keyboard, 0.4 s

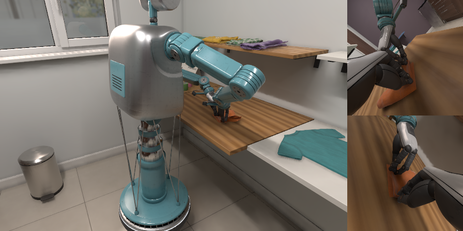R 267 524 1097, 9 99 12, 42 -14 89, 0, tips 15 39 124, 22 50 126, 4 47 125. L 241 533 1186, 18 94 -30, -32 35 88, 0, tips 11 -50 121, 20 -42 123, 5 -54 128. Base. Camera 1328, -1 41 91, 100 2 0

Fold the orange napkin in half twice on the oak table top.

R> a5 r10 w4
